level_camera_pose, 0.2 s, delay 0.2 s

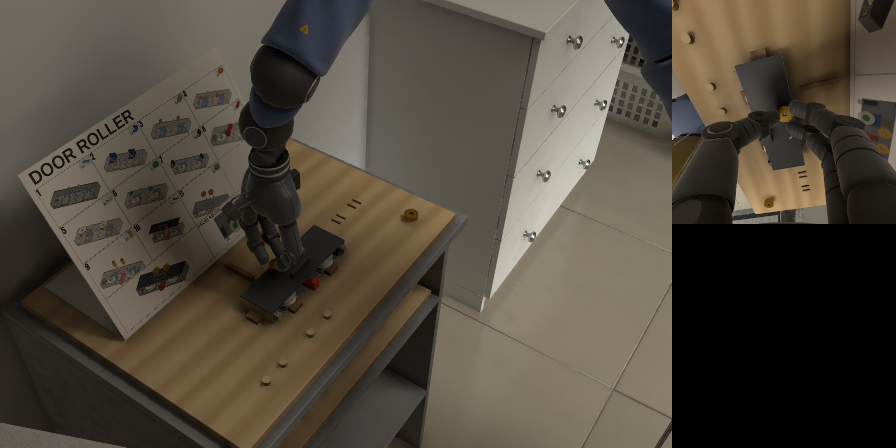R -97 942 911, 0 100 0, -62 0 79, 9, tips 0 -17 177, 15 15 178, -15 15 178. Base. Camera 1023, 0 69 72, 100 0 0
R476736478500600500438500579009t500500500i500500500m500500500 B500500500

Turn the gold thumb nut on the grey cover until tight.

R476738478500600500421500561009i500500501
